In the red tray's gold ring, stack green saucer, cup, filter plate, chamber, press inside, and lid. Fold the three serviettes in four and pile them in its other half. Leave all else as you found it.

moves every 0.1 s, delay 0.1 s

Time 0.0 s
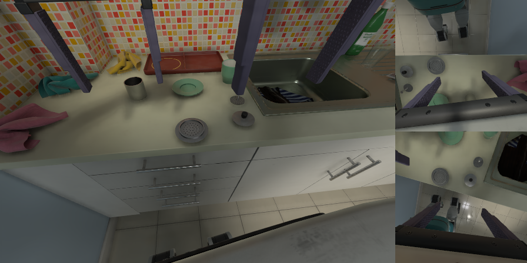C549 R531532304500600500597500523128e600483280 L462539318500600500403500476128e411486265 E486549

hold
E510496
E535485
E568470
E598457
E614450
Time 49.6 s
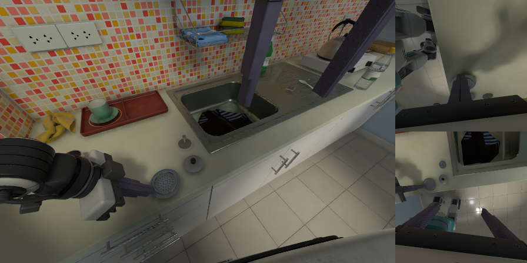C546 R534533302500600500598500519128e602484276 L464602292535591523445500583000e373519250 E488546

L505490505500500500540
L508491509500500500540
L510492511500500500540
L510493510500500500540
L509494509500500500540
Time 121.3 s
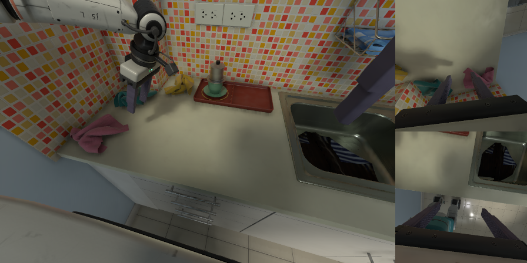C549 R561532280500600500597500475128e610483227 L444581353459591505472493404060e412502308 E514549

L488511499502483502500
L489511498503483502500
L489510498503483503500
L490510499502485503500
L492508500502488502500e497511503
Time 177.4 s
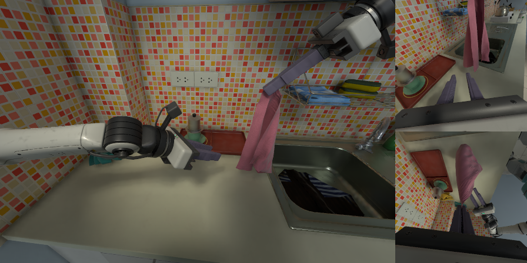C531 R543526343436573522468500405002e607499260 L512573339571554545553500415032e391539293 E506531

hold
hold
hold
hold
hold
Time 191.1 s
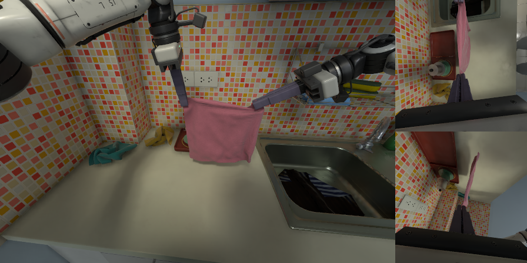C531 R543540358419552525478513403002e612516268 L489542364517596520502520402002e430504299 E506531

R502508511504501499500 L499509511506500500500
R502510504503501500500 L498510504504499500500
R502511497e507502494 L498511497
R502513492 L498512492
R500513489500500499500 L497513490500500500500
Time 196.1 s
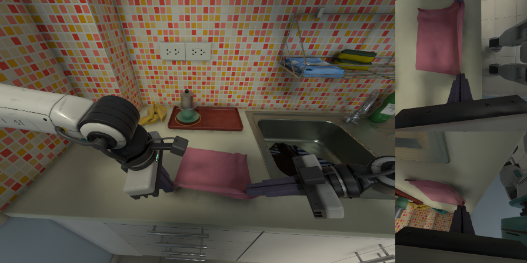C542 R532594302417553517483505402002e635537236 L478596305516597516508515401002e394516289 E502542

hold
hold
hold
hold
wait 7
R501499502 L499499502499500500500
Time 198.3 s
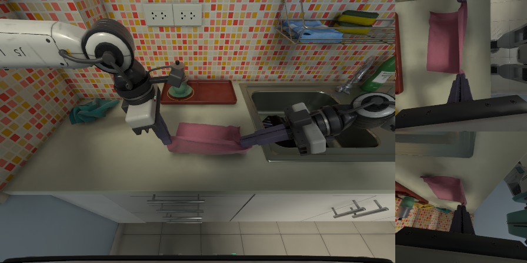C549 R531585316416554511487500401002e632532251 L477586319515599507511505401002e396514289 E500549

R504501518497502499500 L502501521496502501500
R504503519497502499500 L502503521496502501500
R504503519497503500500 L502503520496502500500
R504504518497503500500 L502504520496502500500
R504504518497503500500 L501504521496502500500
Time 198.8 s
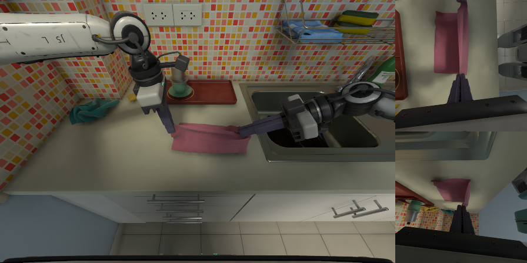C549 R533586326417554511484495402002e629531258 L478587330515599498508497400002e403517294 E500549

R504504518497502500500 L502505520496502500500
R504505517497502499500 L501506518496502501500
R503507514497502499500 L501507515497502501500
R503508512498502500500 L501508513497501500500
R503509510498501500500e494500510 L501509512497501500500
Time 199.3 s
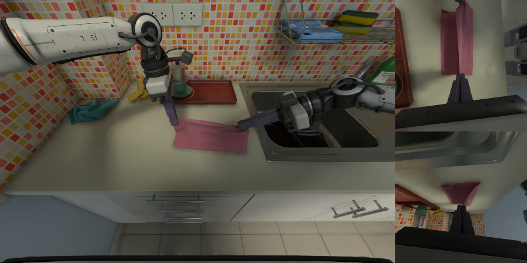C549 R534589335417555511480489403002e626532265 L480590340514599490504490401002e412521299 E500549

R502510509498501500500 L500510511e512504505
R502509509498501500500 L500511510498500501500
R503510508497501500500 L500511509498500500500
R503510508 L500511509498501500500
R502510508498501499500 L500510510498501501500
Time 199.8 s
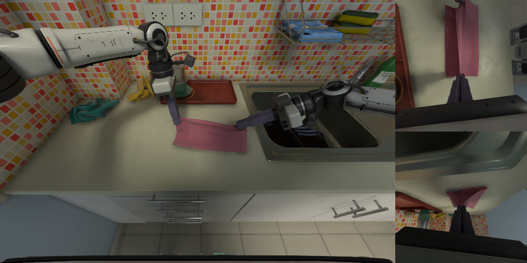C549 R535594341417554510479485403002e623533270 L480595346514598485502485401002e418524302 E500549

R502510509498501499500 L500511510498500501500
R502510509497501500500 L500511509498500500500
R502509507 L500510508498501500500
R502507506498501500500 L500508507
R502505505 L500505506499500501500
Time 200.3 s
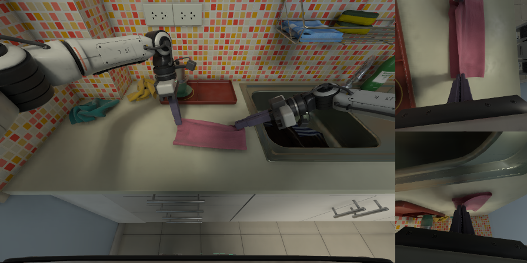C549 R536599345417555509478482404002e620536274 L481601351514597481501481402002e426529304 E500549

R502503503 L499504504
R501502501
hold
L499500500
hold
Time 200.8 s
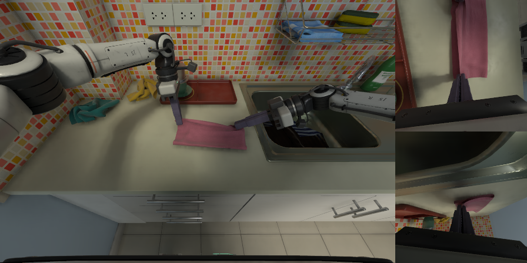C549 R536601347417555509477481405002e619537276 L481602353513597480501480402002e429530305 E500549

hold
R501500499
R501501498 L499501500
R502502498
R502503497 L499501500
L499501500
R501502498 L499501500
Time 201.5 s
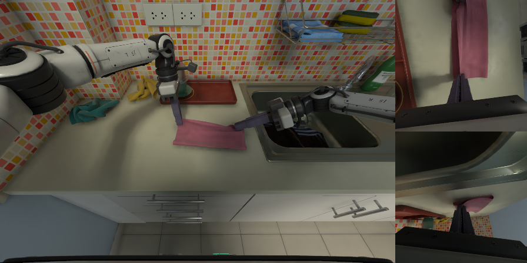C549 R536601346417554509477480405002e619537275 L481603353513597480501480402002e429531305 E500549

hold
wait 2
R502500500500500499520 L499500500500500500520
hold
L498500500
hold
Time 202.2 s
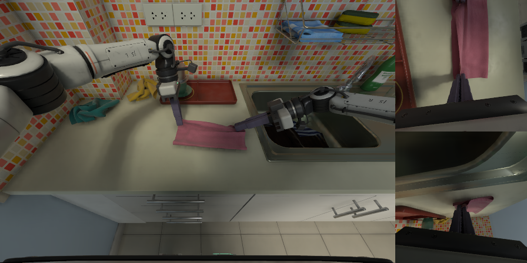C549 R536602345417555509477481405012e620537275 L481603353513597481501480402012e429531305 E500549

hold
hold
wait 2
R500498500 L500499501
R501497501 L500497501
R502495502 L501494502
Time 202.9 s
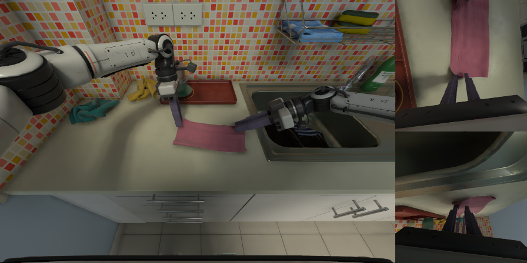C549 R536601345417555509477481405022e620537275 L481603353513597480501480402022e429531305 E500549

R503493503 L501492503
R505491504 L500491503
R505490504 L499490504
R505489504 L499488503
R506487502 L500487501
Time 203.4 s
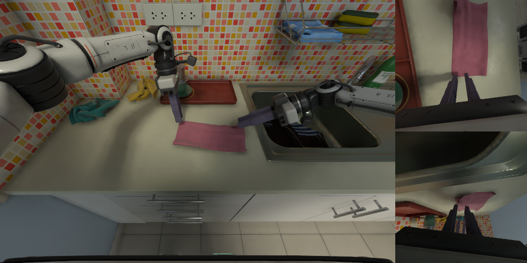C549 R538597347417555509477481405022e620535275 L481598354513597480501480402022e431529305 E500549

R506485499 L499485498
R505483495 L498483495
R505481492e506489491 L497482491
R506479490 L496481488
R505480490 L496482488
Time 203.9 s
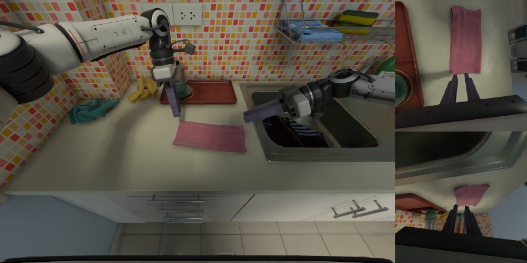C549 R542588345417555509477481405022e622532271 L480589352513597481501480402022e428524304 E500549

R504484491 L497485491
R503489494 L498490494
R502493497 L499493496
R501496498 L499497498
hold
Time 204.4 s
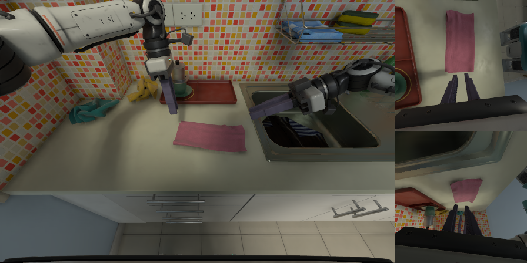C549 R544581342417555509477481405022e625529266 L479582348513597481501480402022e423520303 E500549

hold
L500500500
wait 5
R499500500501499500510 L499500500500501500518
R497500500503497499500 L498499500500502501500
R495501500505494498500 L496498501501503501500
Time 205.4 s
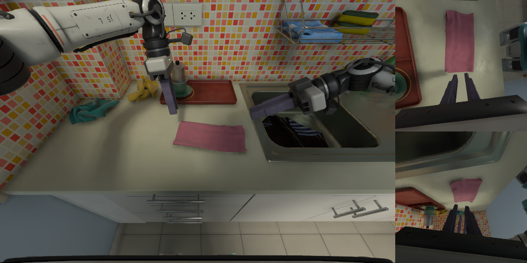C549 R543581342417555509477481404022e625529266 L478582348513597480500480402022e423520303 E500549

R494501499507491497500 L495497502502504501500
R493501499509489496500 L493497503503506502500
R492500500510488495500 L492497503503507503500
R492501499511487495500 L493496503503506503500
R491501499511487495500 L493496504503506502500
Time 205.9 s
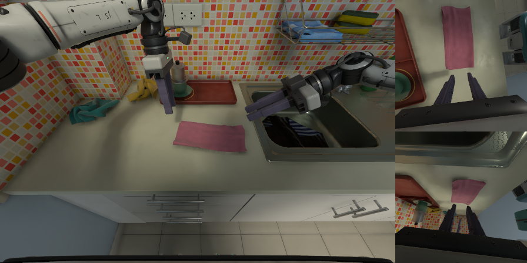C549 R540581341420560503494496400032e622528271 L475581349508598483492484402040e422519302 E500549

R491501499511487495500 L492496503503507502500
R492500500511487495500e491493510 L492496503502507502500
R492501500511487495500 L493496503503507503500
R492501500511487495500 L493496503503507503500
R492500500511487496500 L493495503503507502500
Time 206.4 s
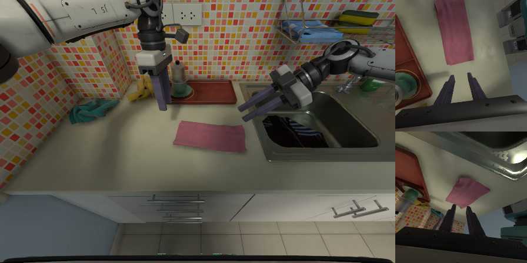C549 R535581341426567497520517403032e618525276 L471579351502599488480489403040e422516301 E500549

R492500500511487496500 L492496503503506502500
R492502499511487495500 L492496503503506503500
R492501500511487495500 L493496504502507503500
R492500500511488495500 L493496504502507502500
R492501500511488495500 L493496503503506502500
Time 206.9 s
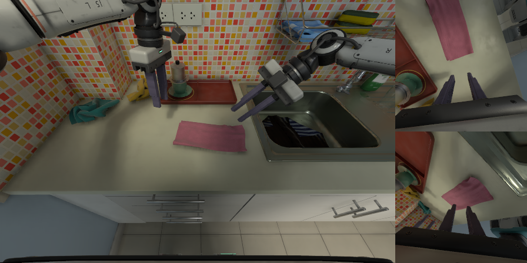C549 R531582341434575494545534417032e613524281 L467576353496600494468493406040e421514301 E500549

R492501500510487495500 L492496503503506502500
R492500501510487495500e491492507 L492496503503507503500e497493497
R492500502511487495500e492492505 L493496504503507503500
R492501501511487495500e492493505 L494495503503507502500
R492501501511487495500 L493496503503507502500
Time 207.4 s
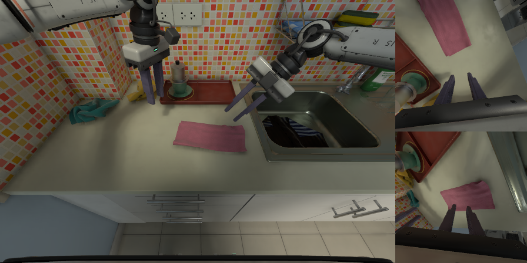C549 R526582341443582495567543440032e609521284 L463574354491600500456496410040e418512299 E500549

R492501501511487496500 L492496504503506502500
R492500501511487496500 L492496504502506502500
R492500501511487495500 L493496503502507503500
R491500501511488495500 L492496503503507503500
R489502501510489495500 L491496504504507502500
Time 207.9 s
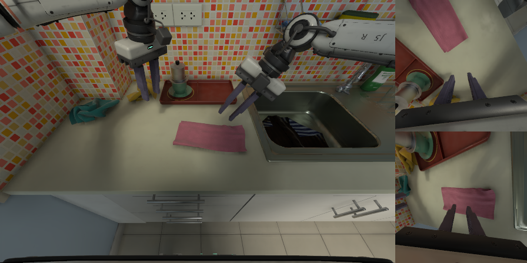C549 R522583342452588500583546469032e605518287 L459572356487599507445498417040e416510298 E500549

R484504501507490493500 L488497507504509503500
R479506501505492491500 L484498509504511503500
R472509502503495488500 L479499511505512503500
R467510501501498487500e450486520 L475499513505514504500
R463512500499500486500e442488518 L473500515506515504500
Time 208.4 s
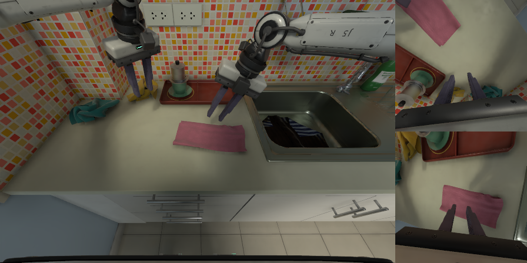C549 R511585343466594503593534489032e592514293 L451570360484597518430501428040e409509295 E500549

R463513501499500485500e436494516 L472500515506516504500
R462513501499500485500e432501512 L472500514506516505500
R463512501499500486500e432506506 L473500514506515505500
R467511500499500488500e437509501 L476500513505514504500
R471509500499500490500 L480500511504512503500
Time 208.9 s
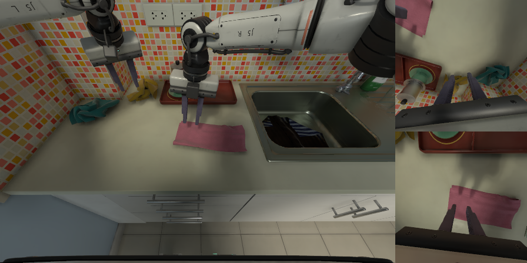C549 R491592343493600500599507489032e557512301 L436570369483593533412501453040e398511290 E500549

R479506500500500492500 L486500508503508502500
R487504500500500495500 L491500505502505501500
R495502501 L496500503
L500500501501501501500
R500500501
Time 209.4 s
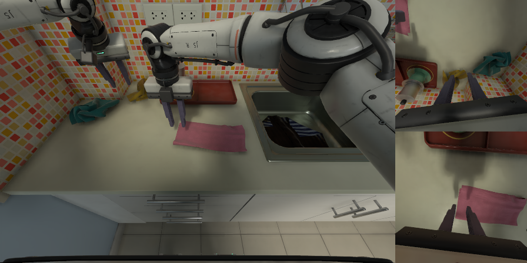C549 R481595343506600499599494489032e537518299 L429570373486591540406501466040e392513286 E500549

hold
hold
hold
hold
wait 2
R500502500
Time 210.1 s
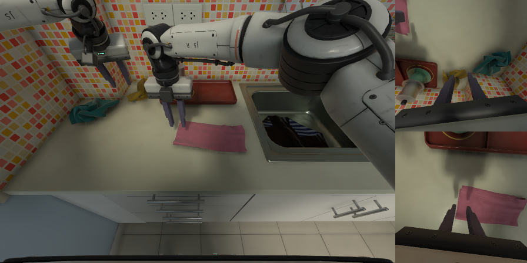C549 R481595343506600499599494489032e537518299 L429570373485590541406500466040e392513286 E500549

R500506500
R500511500
R500514500
R500515500
R500516500
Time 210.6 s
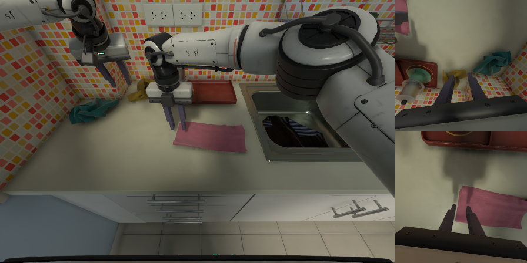C549 R481600343506600499599494489032e537520300 L429570373485590541406500466040e392513286 E500549

R500514500
R500510500
R500507500
R500505500
R500503500
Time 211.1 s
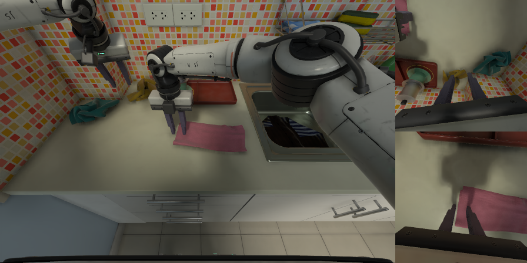C549 R481606343506600499599494489032e536523301 L429570373485590541406500466040e392513286 E500549

R500502500
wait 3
R500500500500500500497
hold
R500500500500500500496
hold
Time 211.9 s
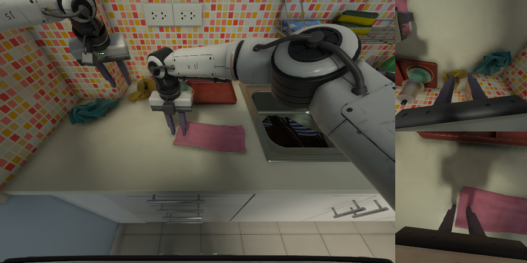C549 R481607343506600499599494489031e536524301 L429570373485590541406500466040e392513286 E500549

hold
hold
R501500500500500500497
R502500500500500500496
R503500500500500500497
R504500499
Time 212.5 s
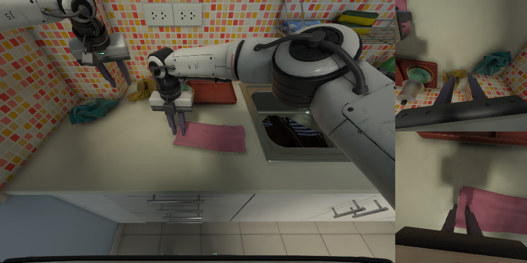C549 R481607343506600499599494489024e537524301 L429570373485590541406500466040e392513286 E500549

R504500499500500500497
R503500500
R503500500500500500497
R503500500
R503500500500500500497
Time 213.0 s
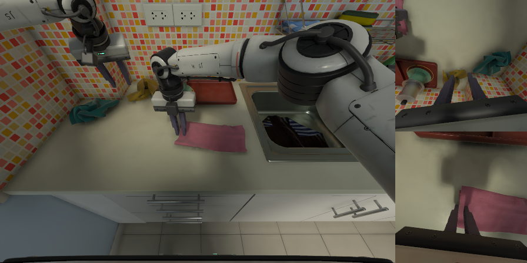C549 R483607343506600499599494489016e539523301 L429570373485590541406500466040e392513286 E500549

R503500500
R502500500500500499497
hold
R500501499500500500497
hold
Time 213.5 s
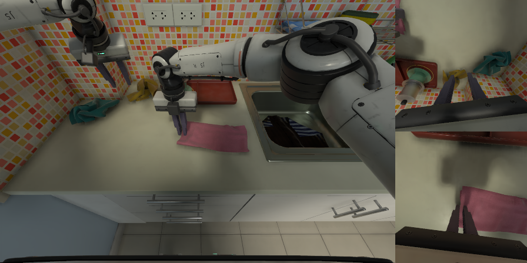C549 R485607343506600499599494489010e540522301 L429570373485590541406500466040e392513286 E500549

hold
R500502500
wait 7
R500501500500500500497
R501500500
R501498500
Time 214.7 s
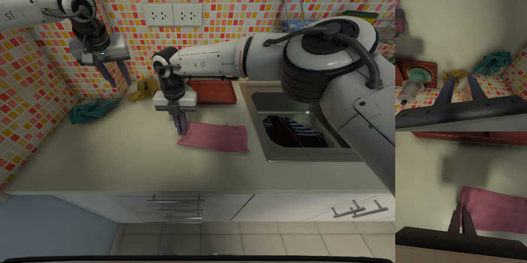C549 R484607343506600499599494488006e540522301 L429570373485590541406500466040e392513286 E500549

R502497499
R502496499
R502494500
R502491500
R502491500
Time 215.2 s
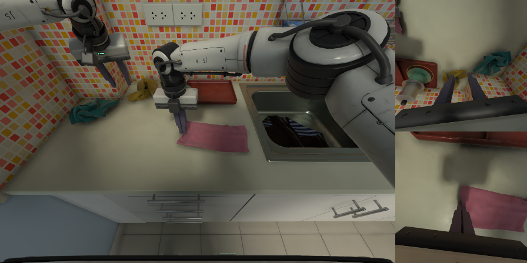C549 R485604343506600499599494489002e541520301 L429570373485590541406500466040e392513286 E500549

R502492500
R502494500
R501495499
hold
R500499500
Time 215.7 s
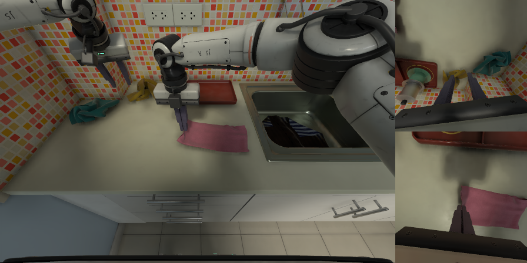C549 R486600343506600499599494489002e543518301 L429570373485590541406500466040e392513286 E500549

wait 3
R500500500
hold
hold
R502497500500500501500
R504494500500500502500
R507490499500500503500
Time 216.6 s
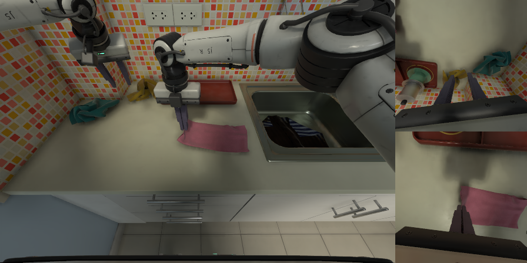C549 R487599343505600499599495489002e544517301 L429570373485590541406500466040e392513286 E500549

R510488498500500504500
R514485499501500506500
R517484498501500507500e533485498
R519485498500500507500
R520488498500500507500
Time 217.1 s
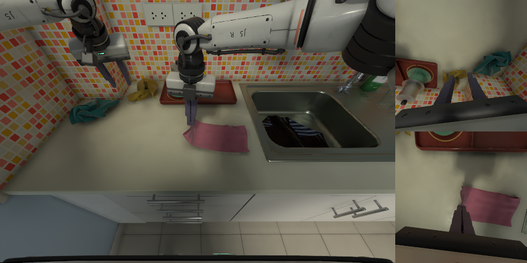C549 R494591342495600501599505489002e557511301 L429570373485590541406500466040e392513286 E500549

R521490498500500508500
R522492497501500508500
R522493497501500508500
R522494498500500507500
R523497498500500507500
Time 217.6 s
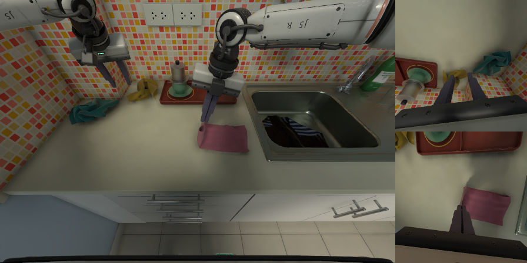C549 R506586340480598503597521489002e579509297 L429570373485590541406500466040e392513286 E500549

R523500498500500508500
R523503497501500508500e535508486
R522506497501500508500e533509485
R522507498500500508500e532512484
R522508498500500508500
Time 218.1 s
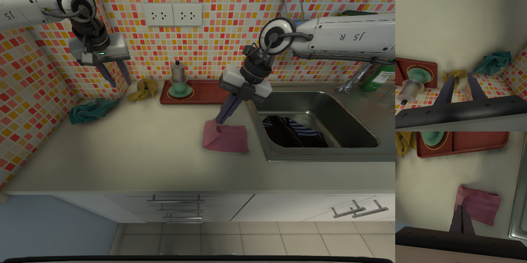C549 R519587339465594504593535489002e598513290 L429570373485590541406500466040e392513286 E500549

R522509498501500508500
R521511497501500508500
R520513498501500507500
R519514498500500506500
R519515498500500505500
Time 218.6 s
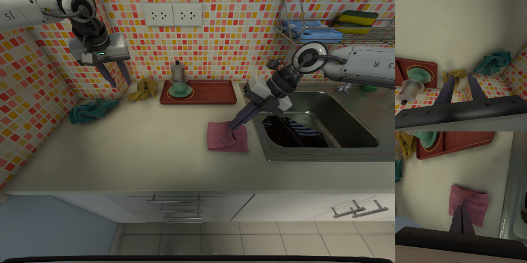C549 R530593338451587506587549490002e613522281 L429570373485590541406500466040e392513286 E500549

R518516498501500504500
R516515498500500504500
R513512499500500504500
R509509500
R506506499500500501500
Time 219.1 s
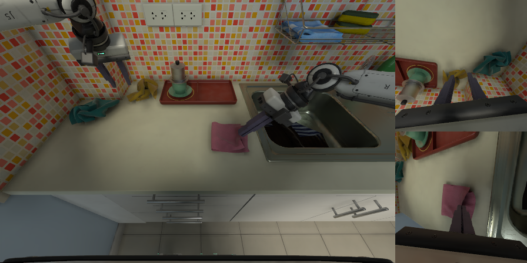C549 R539601337445583506582556490002e620530274 L429570373485590541406500466040e392513286 E500549

hold
R502500500
hold
hold
hold
hold
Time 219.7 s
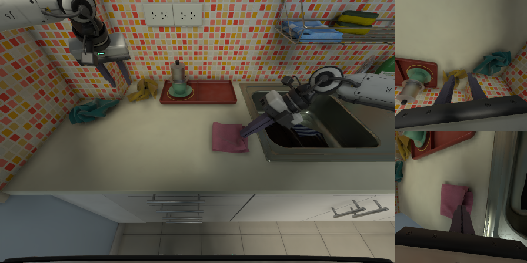C549 R540602337444583506582556490002e621531273 L429570373485590541406500466040e392513286 E500549

R501501500
R503501499
R504501499
R504501498
R504502499
R503501499
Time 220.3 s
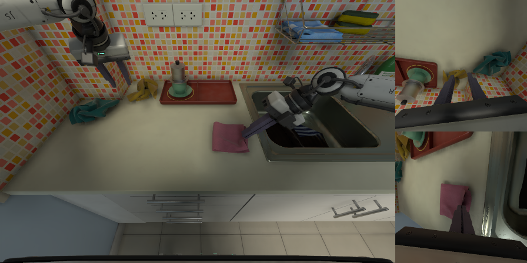C549 R542602336444583506582556490002e622531272 L429570373485590541406500466040e392513286 E500549

R502500499
R501500500
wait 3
R500500500500500500516
hold
hold
